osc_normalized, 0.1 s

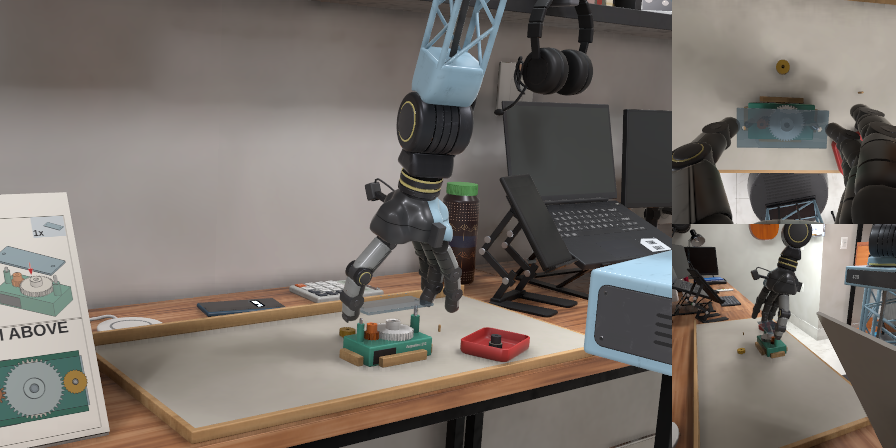R 612 -17 102, 27 -9 -96, -19 -98 4, 118, tips 0 -73 176, 30 95 176, 0 69 179, -30 94 176. Base. Camera -203 962 422, 68 -71 -16, -72 -70 5

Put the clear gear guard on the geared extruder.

[0.000, 0.000, 0.000, 0.000, 0.000, 0.000, -0.35, 0.000, 0.000, 0.000, 0.000, 0.000, 0.000, 0.000, 0.000, 0.000, 0.000, 0.000, 0.000, 0.000, 0.000, 0.000]
